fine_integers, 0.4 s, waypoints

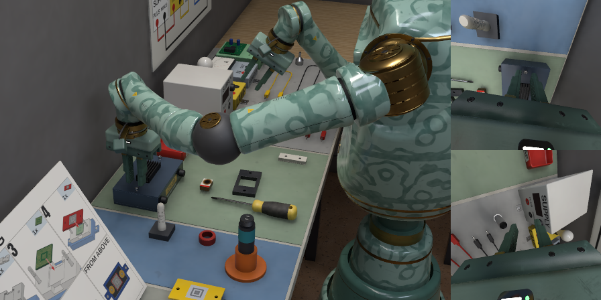R 416 -244 144, 50 0 -87, 87 -2 50, 35. L 575 173 75, 0 1 -100, 99 -13 0, 20. Base. Camera 55 1294 900, 23 -82 -52, -96 -27 1
41566,-24413,14409,19508,19074,5158,3478,57526,17304,7486,-23604,-20691,-99,1953,0,0,0

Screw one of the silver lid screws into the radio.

41569,-24416,14404,19509,19074,5158,3479,57493,17256,5338,-23644,-20665,-126,1953,2,13,4
